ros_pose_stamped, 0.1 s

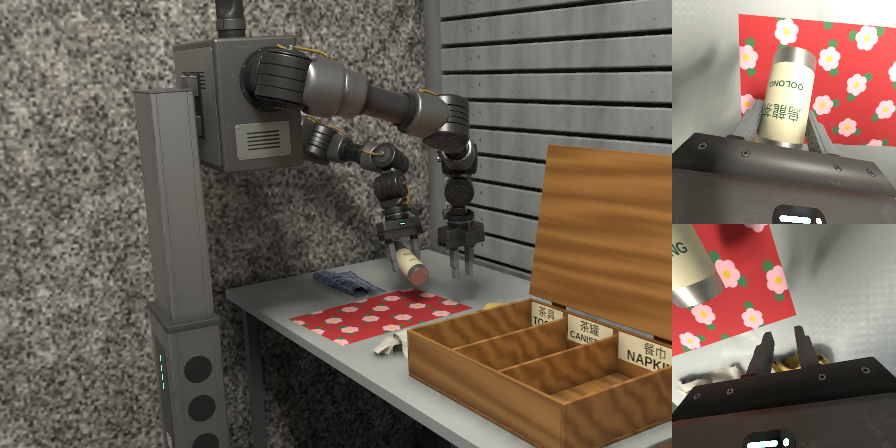R 572 -88 99, 3 1 -100, 100 5 3, 30. L 490 50 100, 2 -29 -96, -100 1 -3, 55. Base. Camera -469 -1693 639, 39 90 -21, 91 -41 -6
right_pose: {position: {x: 0.5724, y: -0.0881, z: 0.0992}, orientation: {x: 0.689, y: 0.725, z: 0.013, w: 0.005}}
right_gripper: {position: 0.0296}
left_pose: {position: {x: 0.4898, y: 0.0500, z: 0.1004}, orientation: {x: 0.695, y: -0.704, z: 0.111, w: 0.094}}
left_gripper: {position: 0.0549}
base: {forward: 0.0000, left: 0.0000, turn_left: 0.000}

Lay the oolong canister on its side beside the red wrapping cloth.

right_pose: {position: {x: 0.5784, y: -0.0869, z: 0.0980}, orientation: {x: 0.673, y: 0.739, z: 0.005, w: 0.001}}
left_pose: {position: {x: 0.4624, y: 0.0316, z: 0.0930}, orientation: {x: 0.711, y: -0.668, z: 0.165, w: 0.144}}
left_gripper: {position: 0.0461}
